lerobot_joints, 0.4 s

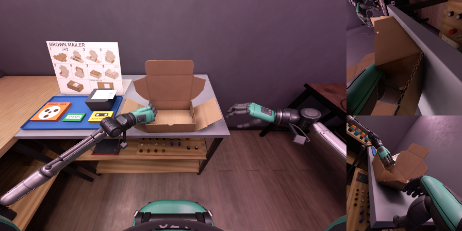R joints 5 57 -1 95 127 -62 -81, 467 -281 873, 24 52 -82, 35 74 57, 60, tips 15 9 124, 21 84 126, 4 84 125, -13 85 122, -27 87 110. L joints 22 47 -37 112 42 -23 -70, 553 121 843, 90 1 -45, -1 100 0, 0, tips 15 -37 124, 22 -50 125, 4 -51 124, -13 -50 122, -28 -50 110. Torso joints 236. Base. Head 0 41. Camera 140 -1 1285, 66 0 -75, 0 -100 0
{"right_j1.pos": 4.7, "right_j2.pos": 57.2, "right_j3.pos": -0.8, "right_j4.pos": 94.7, "right_j5.pos": 127.1, "right_j6.pos": -61.7, "right_j7.pos": -80.6, "right_grip.pos": 62, "right_thumb_x.pos": 15.1, "right_thumb_y.pos": 9.2, "right_thumb_z.pos": 124.2, "right_index_x.pos": 21.0, "right_index_y.pos": 84.4, "right_index_z.pos": 125.6, "right_middle_x.pos": 3.9, "right_middle_y.pos": 83.8, "right_middle_z.pos": 125.0, "right_ring_x.pos": -12.8, "right_ring_y.pos": 85.0, "right_ring_z.pos": 121.8, "right_little_x.pos": -27.5, "right_little_y.pos": 86.8, "right_little_z.pos": 109.6, "left_j1.pos": 21.8, "left_j2.pos": 47.0, "left_j3.pos": -37.0, "left_j4.pos": 111.9, "left_j5.pos": 41.9, "left_j6.pos": -22.9, "left_j7.pos": -69.6, "left_grip.pos": 0, "left_thumb_x.pos": 15.3, "left_thumb_y.pos": -37.1, "left_thumb_z.pos": 123.8, "left_index_x.pos": 22.1, "left_index_y.pos": -49.7, "left_index_z.pos": 124.7, "left_middle_x.pos": 3.6, "left_middle_y.pos": -50.6, "left_middle_z.pos": 124.0, "left_ring_x.pos": -13.2, "left_ring_y.pos": -49.8, "left_ring_z.pos": 121.7, "left_little_x.pos": -28.1, "left_little_y.pos": -49.8, "left_little_z.pos": 109.6, "t1.pos": 236.3, "forward.pos": 0.0, "left.pos": 0.0, "turn_left.pos": 0.0, "pan.pos": -0.1, "tilt.pos": 41.2}

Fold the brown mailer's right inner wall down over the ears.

{"right_j1.pos": 10.4, "right_j2.pos": 54.1, "right_j3.pos": -8.3, "right_j4.pos": 97.0, "right_j5.pos": 123.6, "right_j6.pos": -57.6, "right_j7.pos": -78.1, "right_grip.pos": 63, "right_thumb_x.pos": 15.1, "right_thumb_y.pos": 9.0, "right_thumb_z.pos": 124.2, "right_index_x.pos": 20.9, "right_index_y.pos": 84.7, "right_index_z.pos": 125.6, "right_middle_x.pos": 3.9, "right_middle_y.pos": 84.0, "right_middle_z.pos": 125.1, "right_ring_x.pos": -12.8, "right_ring_y.pos": 85.2, "right_ring_z.pos": 121.8, "right_little_x.pos": -27.4, "right_little_y.pos": 86.8, "right_little_z.pos": 109.5, "left_j1.pos": 21.6, "left_j2.pos": 46.9, "left_j3.pos": -37.3, "left_j4.pos": 111.3, "left_j5.pos": 41.7, "left_j6.pos": -21.5, "left_j7.pos": -70.3, "left_grip.pos": 0, "left_thumb_x.pos": 16.6, "left_thumb_y.pos": -54.8, "left_thumb_z.pos": 117.0, "left_index_x.pos": 20.3, "left_index_y.pos": -39.8, "left_index_z.pos": 120.4, "left_middle_x.pos": 4.0, "left_middle_y.pos": -47.7, "left_middle_z.pos": 122.6, "left_ring_x.pos": -11.9, "left_ring_y.pos": -46.5, "left_ring_z.pos": 119.9, "left_little_x.pos": -28.0, "left_little_y.pos": -49.8, "left_little_z.pos": 109.6, "t1.pos": 235.6, "forward.pos": 0.0, "left.pos": 0.0, "turn_left.pos": 0.0, "pan.pos": -0.1, "tilt.pos": 41.2}
